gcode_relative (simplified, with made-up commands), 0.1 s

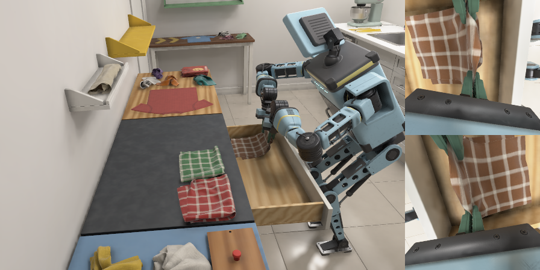R 436 -81 755, 13 15 -98, 99 0 13, 4. L 433 35 755, 12 -17 -98, -95 27 -16, 4. Base. Camera 862 1529 1600, -4 -88 -46, -100 7 -4

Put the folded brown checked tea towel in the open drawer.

T1 G91 G1 X-2.8 Y0.1 Z-3.9 A0.0 B1.0 C0.0 S0.0
T2 G91 G1 X-2.6 Y-1.0 Z-3.6 A0.0 B0.8 C0.2 S0.8
